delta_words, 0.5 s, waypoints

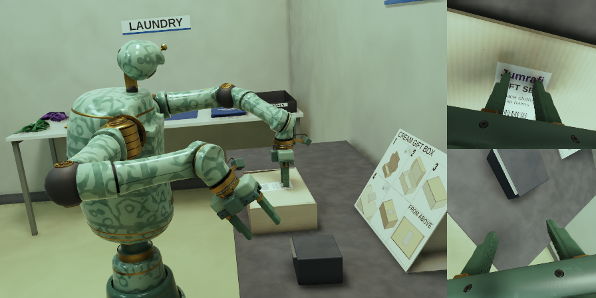R 52 456 923, 57 82 1, 80 -54 -25, 71. L 170 534 1413, -1 100 -1, 2 -1 -100, 33. Base. Camera 638, -2 27 96, 100 8 0

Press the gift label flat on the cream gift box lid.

R right 0 L left 11 down 8 tipaway 0 B500500500
